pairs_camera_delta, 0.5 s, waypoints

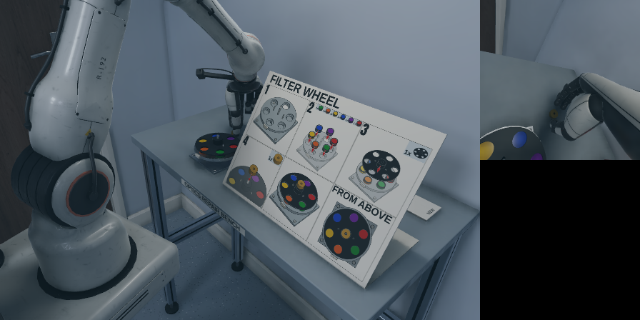R -11 -106 1144, -1 85 52, -1 -52 85, 37, tips 21 37 176, 33 95 178, 9 96 178, -14 57 94, -31 56 85. Base. Camera 1408, 0 -85 -53

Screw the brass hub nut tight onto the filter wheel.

position x=-1 y=+13 z=+8 rotation rx=+0.1 ry=+0.0 rz=+0.0 grip=-14 thumb thumb_x=+0 thumb_y=+6 thumb_z=+0 index index_x=+0 index_y=-9 index_z=+0 middle middle_x=+0 middle_y=-8 middle_z=+0 ring ring_x=-1 ring_y=+0 ring_z=+0 little little_x=+0 little_y=+0 little_z=+0 | base forward=+0 left=+0 turn_left=+0.0
